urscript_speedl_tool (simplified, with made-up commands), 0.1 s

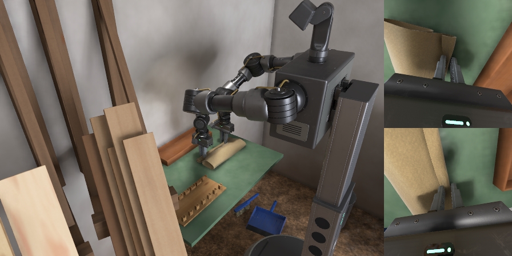R 144 939 1444, 0 100 0, -74 0 68, 16. L 18 941 1317, 1 100 0, -74 1 68, 12. Base. Camera 963, -2 51 86, 100 5 0

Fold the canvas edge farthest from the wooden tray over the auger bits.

right: speedl(in_tool([-0.004, 0.051, 0.006, 0.00, 0.00, 0.00]), a=5)
right: rq_move(204)
left: speedl(in_tool([0.002, 0.051, 0.000, 0.00, 0.00, 0.00]), a=5)
left: rq_move(205)
set_base([0.000, 0.000, 0.00])
